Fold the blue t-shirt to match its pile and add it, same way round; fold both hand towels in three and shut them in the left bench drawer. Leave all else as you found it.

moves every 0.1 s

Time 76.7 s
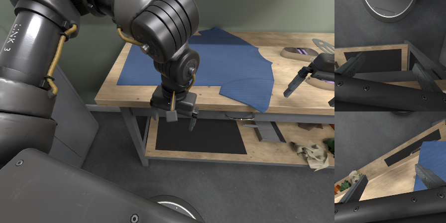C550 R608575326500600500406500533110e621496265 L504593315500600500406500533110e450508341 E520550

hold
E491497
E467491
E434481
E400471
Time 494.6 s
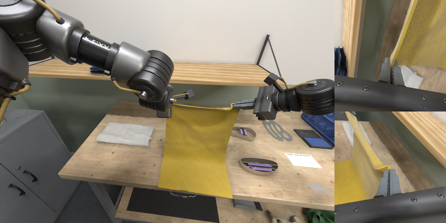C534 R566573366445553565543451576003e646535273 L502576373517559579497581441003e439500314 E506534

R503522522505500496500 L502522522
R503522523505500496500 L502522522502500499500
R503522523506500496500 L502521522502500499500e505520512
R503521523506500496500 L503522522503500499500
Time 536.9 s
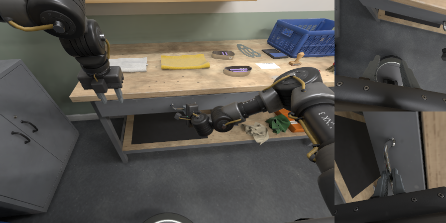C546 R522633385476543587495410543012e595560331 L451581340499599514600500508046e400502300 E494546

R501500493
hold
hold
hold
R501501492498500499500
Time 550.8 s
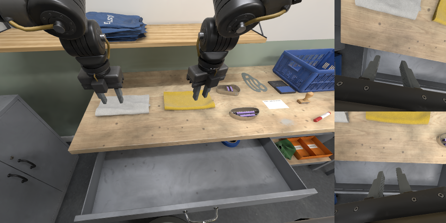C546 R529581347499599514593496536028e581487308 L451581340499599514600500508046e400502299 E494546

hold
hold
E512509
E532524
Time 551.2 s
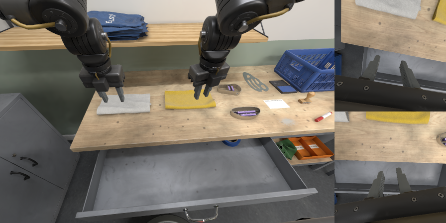C546 R531580347499599514594496534028e583487308 L454580342499599514600500506046e402502303 E496547

E547536
E545534
hold
hold
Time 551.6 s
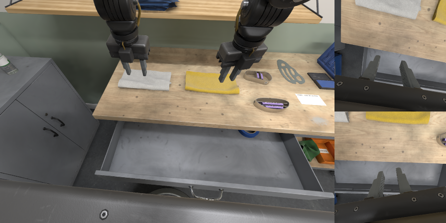C554 R550578342502599514598496518028e594485294 L473578350501599514599500489046e415500320 E505554

hold
hold
hold
hold
hold
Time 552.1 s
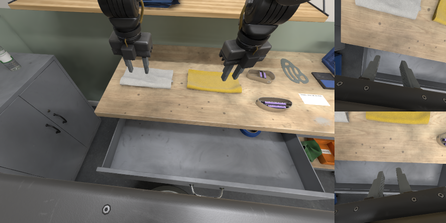C554 R551578341502599514598496517028e595485293 L474578350502599514599500488046e416500320 E506554

R493504507501501501528 L495504506501500499510e496500499
R484509515503502501500 L490509515503500499500e491503499
R474515525504504502500 L483514525504499498500e484510502
R468519532506505503500 L478519531505499497500e480516504
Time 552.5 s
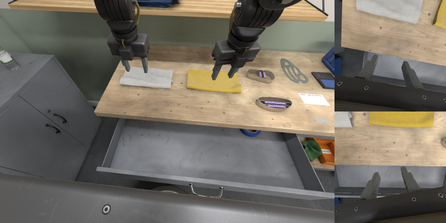C554 R545581347500599517599497514056e590487298 L470581356503598517599499489056e412501321 E506554

R465521536507505503500 L476522534506499496500
R466522535507505504500 L477522533506499496500
R467522534507506504500 L479522532506499496500
R469523534507506504500 L480523532506499497500
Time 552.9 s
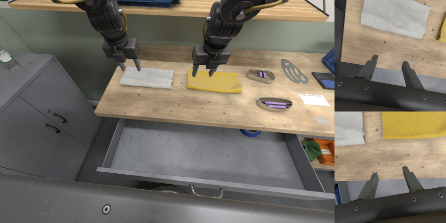C554 R532590361497597526600501506056e579496308 L461590369508596525599494490056e404510322 E506554

R469525535507505504500 L479524533507499497500
R470525536507505503500 L478525534507499497500
R470526536508505503500 L478525534508499496500
R468526537510504504500e469530515 L477526534509498496500
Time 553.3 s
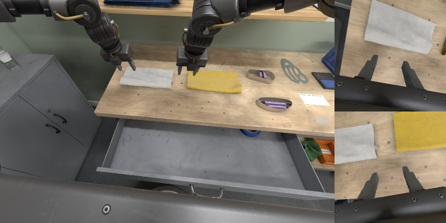C554 R519601375495594535600506499056e566508316 L452601383512593534599491491056e397520323 E506554

R467527537511504504500 L475527534509498496500
R467526537511504504500e472541514 L476527533509499496500
R469528536511504504500e477550514 L478528533510499495500
R474530536510504504500e482554511 L481530534510499495500
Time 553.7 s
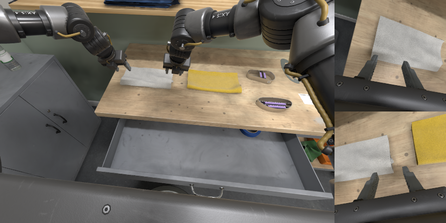C554 R505612391492587548599512494056e554525322 L442612397516587546599486491056e390532323 E506554

R483533535510504504500e484555509 L487532533510499496500
R491532533510504503500e489552505 L494532531509499496500
R498529526507502502500 L499529524507499497500
R502524518504501501500 L502522517
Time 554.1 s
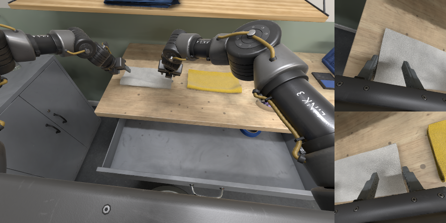C554 R499625403491581558598517491056e548546324 L437626409519581556598482491056e390544325 E506554

R503512509 L503511509502500500500
R501504502
L501499499
R500500499501500500500 L500499499
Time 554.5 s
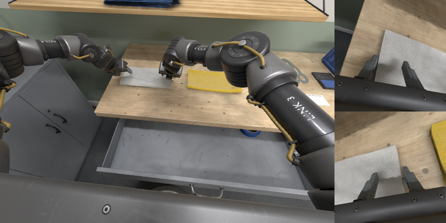C554 R500629406491580559598517491056e547550324 L438629412519580557598483491056e391547326 E506554

R500500500
hold
hold
hold
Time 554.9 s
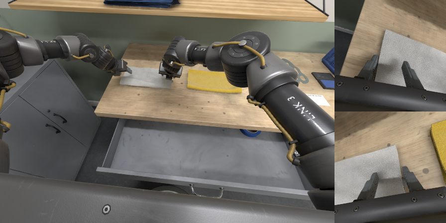C554 R500629406491580560598517491056e547550324 L438629412519580557598483491056e391547326 E506554

hold
L501499500
hold
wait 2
R500502501 L500502500
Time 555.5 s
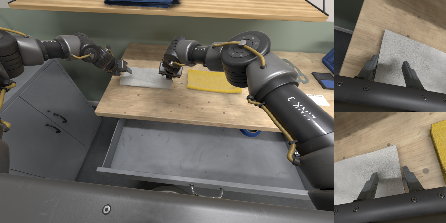C554 R500629406491580560598517491056e547550324 L438629412519580557598483491056e391547326 E506554

R500505502 L500505501
R500509502 L501510502
R500512502e497515500 L501512502
R500513501e499517500 L500513501e503505503
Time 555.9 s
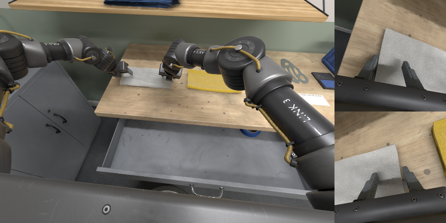C554 R500632407491580560598517491056e546553324 L438632413519580557598483491056e393549327 E506554

R501513500e499515500 L500512501
R500510500e499510499 L500510500
R500507500 L501507499
R500504500 L500504499
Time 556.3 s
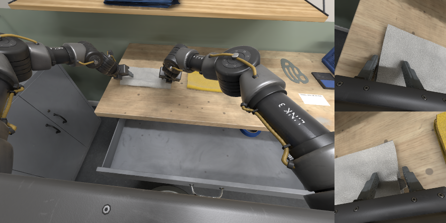C554 R500636407491580560598518491056e545558324 L438636413519580557598483491056e394551327 E506554

hold
hold
L500501500
hold
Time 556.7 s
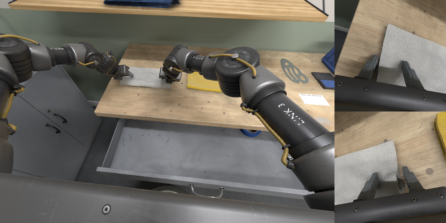C554 R500636407491580560598518491056e545558324 L438636413519580557598483491056e394551328 E506554

R500501500500500500493 L500501500500500500493
R498501500 L502501500
R496501500 L504500500500500500493
R496501500500500499493 L505500500500500500493
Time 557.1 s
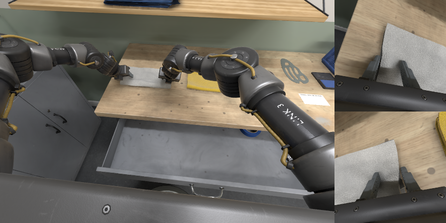C554 R499637407491579560598518491044e545558323 L439637413519580557598483491043e394551328 E506554

R495501500 L505500500500500500493
R496501501499500500493 L505501500500500500493
R495502501499500500500 L505501500500500500493
R495502501500500500493 L505501499500500500493
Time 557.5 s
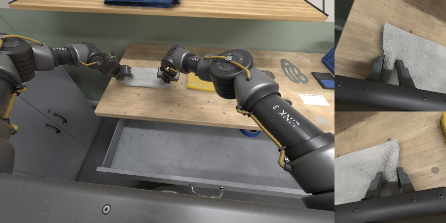C554 R497636408491580560598518491031e542559323 L441637413519580557598483491029e395552328 E506554

R495502500 L505501499500500500493
R498502500500500499493 L503501500500500500493
L502501501500500500493
R500503500499500500493 L500501501500500500493
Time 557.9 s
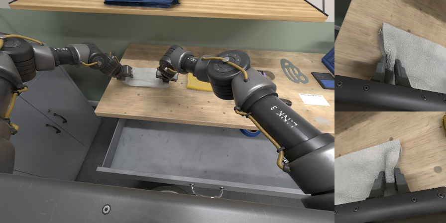C554 R496636408491579560598517491019e540559322 L442636413520579558598482491017e396552329 E506554

hold
R501503500499500500493 L500502501499500500493
hold
L500502501500500500494
